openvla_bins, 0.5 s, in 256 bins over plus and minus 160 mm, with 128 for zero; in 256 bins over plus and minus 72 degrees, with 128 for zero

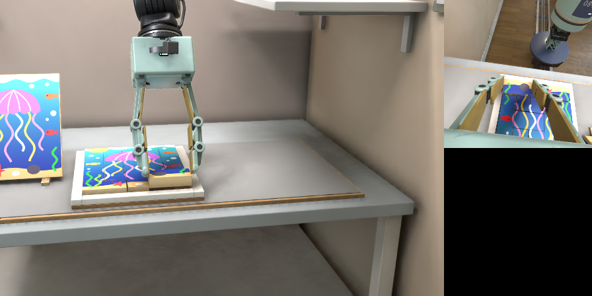R -100 26 1031, 10 97 -23, -98 5 -21, 79. Base. Camera 1164, 2 -95 -31

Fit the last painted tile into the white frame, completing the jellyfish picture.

127 133 130 128 128 128 129 128 128 128
